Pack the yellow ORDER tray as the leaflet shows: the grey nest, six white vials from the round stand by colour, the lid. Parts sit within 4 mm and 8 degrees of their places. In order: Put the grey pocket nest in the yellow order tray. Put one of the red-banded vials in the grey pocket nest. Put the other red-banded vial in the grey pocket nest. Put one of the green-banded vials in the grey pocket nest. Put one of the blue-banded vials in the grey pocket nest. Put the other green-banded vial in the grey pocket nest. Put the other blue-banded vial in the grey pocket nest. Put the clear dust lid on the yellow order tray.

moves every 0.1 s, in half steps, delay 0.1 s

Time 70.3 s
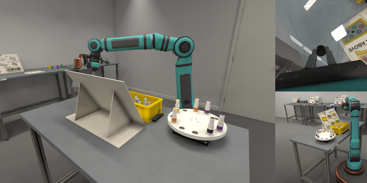C518 R422555476481598491541500409026

R627480549500550500500
R630484550500550500500
R631488552500550500500
R629492557500548500500
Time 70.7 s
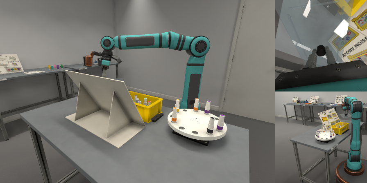C518 R443553470479598497513500401026

R625494562500548500500
R621494568500548500500
R617494577499550498500
R610496586499550498500
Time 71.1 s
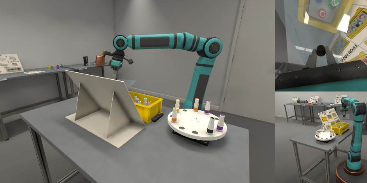C518 R462552460479598504486501401026

R605500593501550497500
R597510598502548499500
R587528601502538499500
R573548597502528499500
